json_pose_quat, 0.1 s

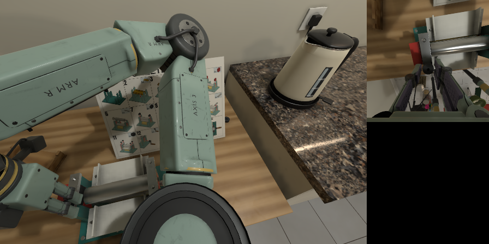R 288 250 982, 0 0 -100, 11 -99 0, 30. Base. Head 2 52. Camera 231 2 1339, 62 2 -79, 3 -100 0
{"arm": {"position": [0.288, 0.250, 0.982], "rotation": [0.000, -0.998, -0.058, 0.001], "gripper": 0.030}, "base": [0.000, 0.000, 0.000], "head": [0.027, 0.907]}

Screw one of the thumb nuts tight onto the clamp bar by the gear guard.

{"arm": {"rotation": [0.000, -0.957, -0.289, -0.004]}}
